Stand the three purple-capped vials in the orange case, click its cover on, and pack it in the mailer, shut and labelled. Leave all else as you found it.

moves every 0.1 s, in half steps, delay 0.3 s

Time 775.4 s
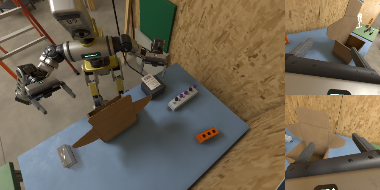C560 R417624311576516437445466424110e331672348 L510648365477515404403502523110e523704451

hold
R501502499
R506510494504500502500
R512524486511500506500e496488498
R518538478518500510500e494478497
R521552469522500515500e496474496
R519568462528502518500e496472496
R512582455533506518500e494470497
R500590448535512519500e490462498
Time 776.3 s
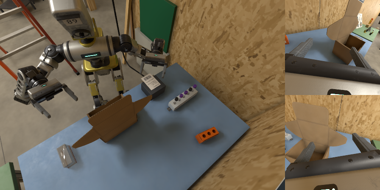C560 R419629308575524439446469422110e330670348 L510648365477515404403502523110e523704451

R484594443536516521500e489458500
R469594441538520519500e490462501
R455592441536524518500e489462503
R442586442532528516500e489466503
R433572447527528513500e490468504 Le499500501
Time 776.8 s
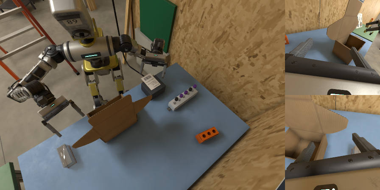C560 R421651296564554445444485419110e329661347 L510648365477515404403502523110e523704451

R432560454524528511500e491470505
R436548462520526509500e490478507
R446534472515520507500e497478503
R459522481508514506500e497482503
R476512489503510503500
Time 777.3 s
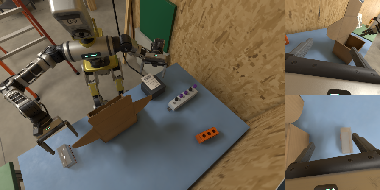C560 R405673281542577451426498433110e326652348 L510648365477515404403502523110e523704451

R490502496501504501500
hold
R503500500
hold
hold
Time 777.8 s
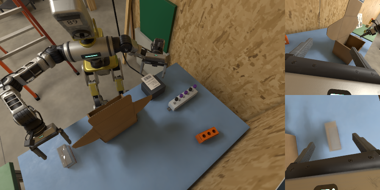C560 R396678276533582453418500442110e325649349 L510648365477515404403502523110e524704451

R500500500500500500470
hold
hold
hold
hold
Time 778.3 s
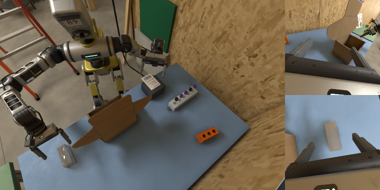C560 R396678276533582453418500442108e325649349 L510648365477515404403502523110e524704451

R503510497
R507528490
R510542485
R513546482
R513548482
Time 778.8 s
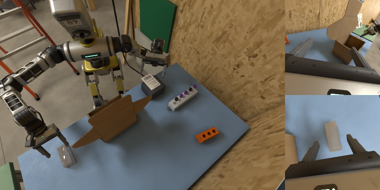C560 R396680275533582453418500442080e325649349 L510648365477515404403502523110e524704451

R513548482
R515544483499498499500
R510538485
R507526490
hold
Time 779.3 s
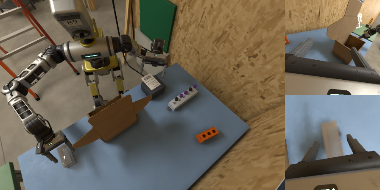C560 R400693270533582453418500442080e330654346 L510648365477515404403502523110e524704451

hold
R497500500500500500460
R497500500500500500460
R500500500500502500460
R500500500500500500460
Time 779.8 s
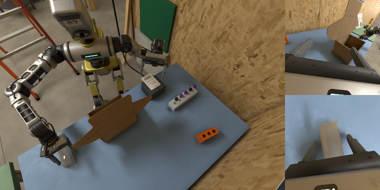C560 R401697269534582453419500442080e332657346 L510648365477515404403502523110e524704451

R501500501500500500490
R500500500500500500490
R500500500500500500490
hold
hold
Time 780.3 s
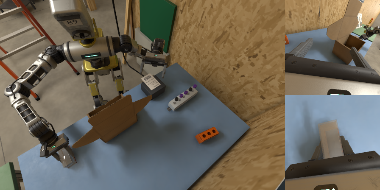C560 R401697269534582453419500442043e331657346 L510648365477515404403502523110e524704451

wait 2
R500482500
R500464500
R500446500
R500442500
R500448500
R501462499
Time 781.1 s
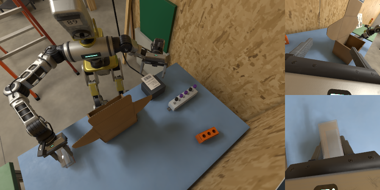C560 R401692269534582453419500442043e332655346 L510648365477515404403502523110e524704451

R501480499
hold
hold
Re500494500 Le496498501
R500492500e500486500 L500492500e496490501
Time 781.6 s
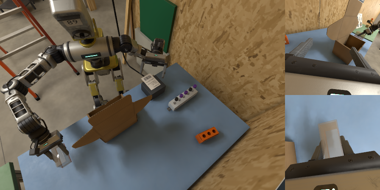C560 R401682269534582453419500442043e333650345 L510648365477515404403502523110e524704451

R500476500e500476500 L500476500e497476500
R499462501e500464500 L500462500e500462500
R499452501e500454500 L500452500e504452499
R500446500e503452500 L500446500e509448497
R500450500e503454500 L500450500e506452497
R500458500e501458499 L500460500e500460500
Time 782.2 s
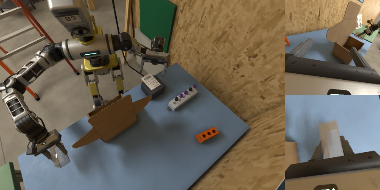C560 R401677269534582453419500442043e333645345 L510643365477515404403502523110e523699451

R500464500e500462500 L500464500e497464500
R500460500e500460500 L500460500e500462500
R500462500e500460500 L500462500e499462501
R500470500e500466500 L500472500e490470504
Re500480500 L500486500e487486504
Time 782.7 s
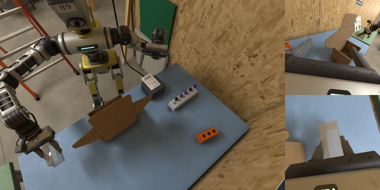C560 R401664269534582453419500442043e333633345 L510630365477515404403502523110e525687451

hold
hold
L500500500
hold
hold
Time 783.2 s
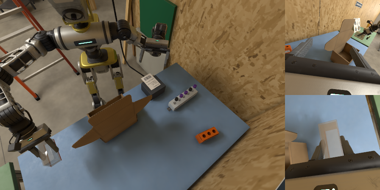C560 R401659269534582453419500442043e333626345 L510624365477514404403502523110e523680451

L501500499
L504498493500500503500
L509498486500500506500
L512498478500502508500e506498483
L516498468500502511500e508498476
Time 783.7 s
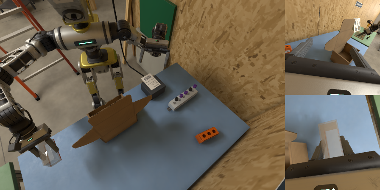C560 R401658269534582453419500442043e333626345 L510624365477515404403502523110e523680451

L522500460501502513500e508496473
L525504451502500514500e509494472
L527508444504500516500e511492468
L529514434505500517500e514490465
L532520426508498517500e514486462
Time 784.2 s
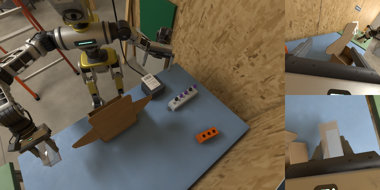C560 R401658269534582453419500442043e333626345 L514624357474513404403492525110e525679447

L532526420509496516500e514484462
L532534417511494514500e512482461
L533544413514492512500e512480461
L536552413517492509500e514474462
L539560416517490506500e514472465
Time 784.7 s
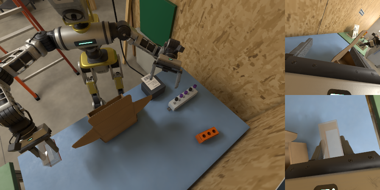C560 R401658269534582453419500442043e333626345 L522629337473516405406476522110e528676437

L544566422518486502500e512472466
L549572429518482499500e512470469
L557574438518482496500e512468472
L565574449520480492500e512466472
L572570462520480489500e511466476
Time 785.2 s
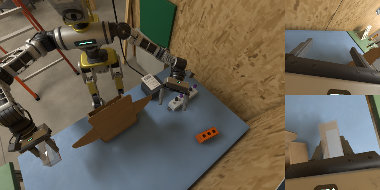C560 R401658269534582453419500442043e333626345 L533645314481530406406468509110e532669426

L576566472519478488500e509468480
L581562484517478486500e510468485
L584554495516480485500e510470488
L583546504516480485500e507472490
L580536509513480485500e506474492
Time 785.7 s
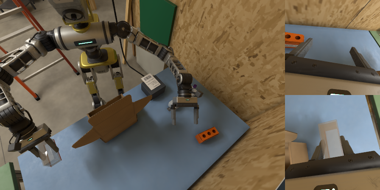C560 R401658269534582453419500442043e333626345 L551665302502547412404476486110e535660419

L575528515512482486500e504478496
L566522517510486488500e504480496
L558516517507488487500e504484496
L545512515506490492500e503488497
L531508512504492493500e503492497
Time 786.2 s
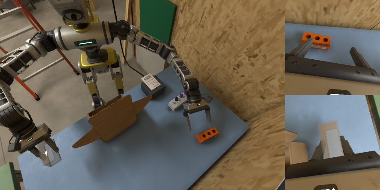C560 R401658269534582453419500442043e333626345 L573675304523556421406492467110e537653416

L518502508
L507500502
hold
hold
L500500500
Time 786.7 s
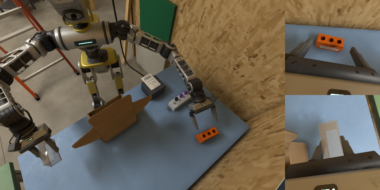C560 R401658269534582453419500442043e333626345 L582677307532557425408500461110e537650416

L500502500
L506512489
L513522476
L519530468
L521532464
L516530465
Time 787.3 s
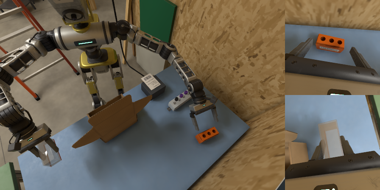C560 R401658269534582453419500442043e333626345 L583679306532557425408500461110e537650414

L512524472
L507514485
L503504494
hold
L500500500500500500460
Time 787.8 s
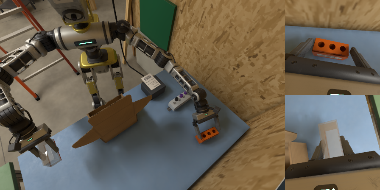C560 R401658269534582453419500442043e333626345 L587687297532557424408500461110e529651398

L500500500500500500460
L500500500500500500460
L500500500500500500490
L500500500500500500490
L500500500500500500490
hold
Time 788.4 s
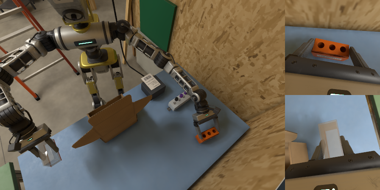C560 R401658269534582453419500442043e333626345 L588687297532557425408500461101e528650396

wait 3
R500470500 L500476500
R500438500 L499450501
R500410503 L493428504
R499398501 L483422508500502500500
R500390500 L470418515500506500500
R500388500 L457420522500508500500
R501388501 L444426528500508500500
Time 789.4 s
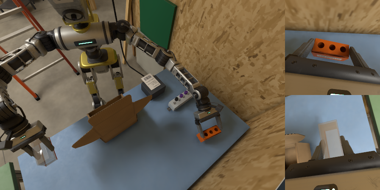C560 R401647269534582453419500442043e334621345 L587678297532557425408500461101e530648399

R500394500500500500500 L433430531499510501500
R500414500 L428434532499510501500
R500436500 L427438533501512501500
R500468500 L426440535501512501500
R500490500 L423442538500512500500
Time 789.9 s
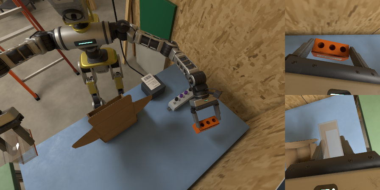C560 R401617269534582454419500442043e345606346 L574657303527557423406500467101e538643413

L420444538500512500500
L420444538500512500500
L421446536500512500500
L421446536499514501500
L421444536500514503500
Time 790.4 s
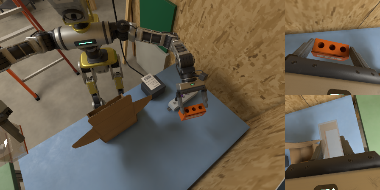C560 R401608269534582453419500442043e350601347 L554641314519557420403501477101e541638423

L426446535501512501500
L440456527500508500500
L457468519500506500500
L479482509
hold
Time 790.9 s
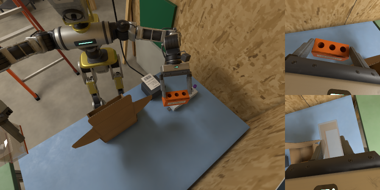C560 R401608269534582453419500442043e350601347 L533626324511558419401500487101e542635427

hold
hold
B500500502
B500500508
B501500518
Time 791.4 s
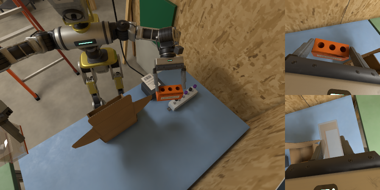C560 R401608269534582453419500442043e350601347 L527622326508558419401500490101e542634426

B502500528
R503500500 L501500501 B502500536
R503500500 B502500544
L500498503 B503500552
B504500559
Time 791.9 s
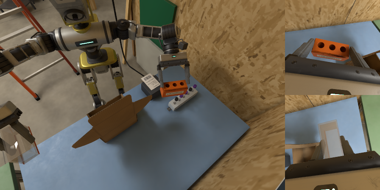C560 R412608268537582456423500437043e355601343 L534622333514558419401500484101e543634432

R503500500 L501500501 B504500565
B504500570
B504501575
L501500501 B504501578
L501500501 B504500580
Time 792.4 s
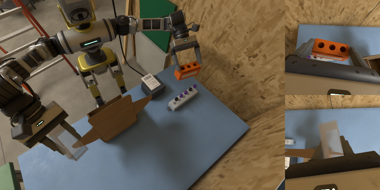C560 R450609270545582465438500421043e376601332 L555622361531558424407500463101e542633457

B504500581
B505500580
B505500579
B504501577
B504501573
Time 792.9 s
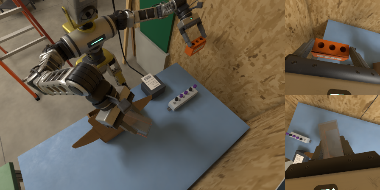C560 R499609287554582480464500407043e410601324 L572622405552558437423500437101e531633493

B504500568
B503500563
B503500557
B503500550
R499500499 B502500542
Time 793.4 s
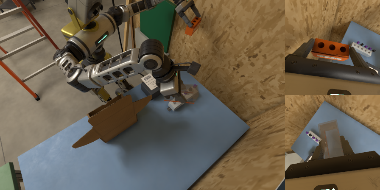C560 R539609315557582495492500400043e443601326 L576622449567558454443500418101e512633522

L500500497 B502500534
L500498497 B501500525
R499498499 B501500515
R499500496 L500500497
hold
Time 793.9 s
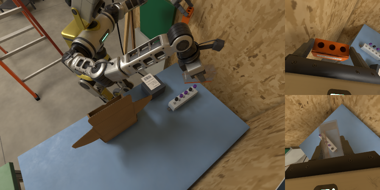C560 R557608337557582505508500400043e463601332 L572622474574558465457500409101e496633537

R499500499
hold
hold
hold
L498510486500510500500
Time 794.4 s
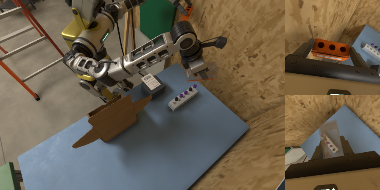C560 R559608338557582506510500400043e466601333 L572622476575558467459500409101e494634539

L495520469500520500500
L491528456500528500500
L490532446500534500500
L489534442500538500500
L487534443500538500500
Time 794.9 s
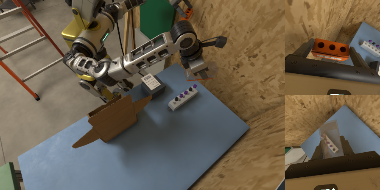C560 R559608338557582506510500400043e466601333 L571625472571558459450500413101e493634539

L487532446499538499500
L489530445499538499500
L489530445500536500500
L486532444500536500500
L484532446500538500500
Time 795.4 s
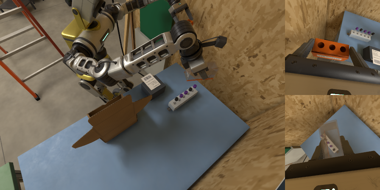C560 R559608338557582506510500400043e466601333 L568634457553557437423500436101e496639537

L486532447500538500500
L486532447500536500500
L486532447500536500500
L486532447500536500500
L486536447500536500500
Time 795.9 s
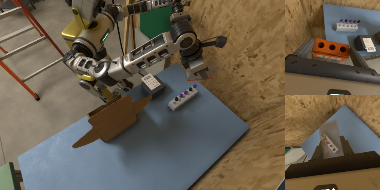C560 R559608338557582506510500400043e466601333 L564643441527557423406500467101e502644529

L484538449500538500500
L486538450500538500500
L486538450500536500500
L486540450500536500500
L487542452500536500500
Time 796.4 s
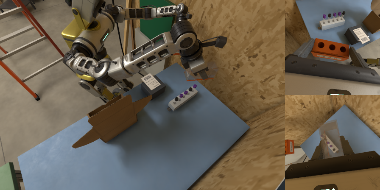C560 R559608338557582506510500400043e466601333 L560653427499557418400500502101e509650516

L486544453500536500500
L486548453500536500500
L487552452500536500500
L488556453501536499500
L488558459501532499500
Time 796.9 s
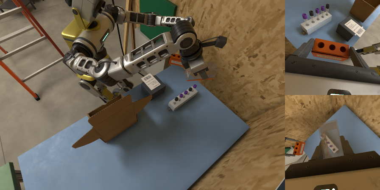C560 R559608338557582506510500400043e466601333 L556665414470557423407500536101e515652498

L492560474500520500500
L496562490500508500500
L499550499
L500534500
L500516500
